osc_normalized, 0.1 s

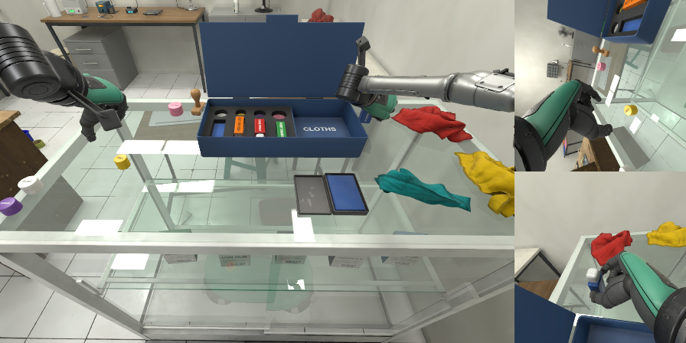R 712 -335 60, 70 -13 -70, -17 -98 0, 20, tips 15 22 124, 15 71 126, 6 43 74, -10 40 66, -22 39 60. L 504 318 130, 17 47 -87, -93 36 1, 35, tips 15 -12 125, 15 -81 125, 6 -43 74, -10 -40 66, -22 -39 60. Base. Head 0 44. Camera 95 0 413, 70 0 -72, 0 -100 0

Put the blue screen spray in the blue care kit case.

[0.000, 0.000, 0.000, 0.000, 0.000, 0.000, 0.70, 0.000, 0.007, 0.000, 0.000, -0.012, 0.000, 0.000, 0.000, 0.000, 0.000, 0.000, 0.000, 0.000, 0.000, 0.000, 0.000, 0.000, 0.000, 0.000, 0.000, 0.000, 0.26, 0.000, 0.000, 0.000, 0.000, 0.000, 0.000, 0.000, 0.000, 0.000, 0.000, 0.000, 0.000, 0.000, 0.000, 0.000, 0.000, 0.000, 0.000, 0.000, 0.000]
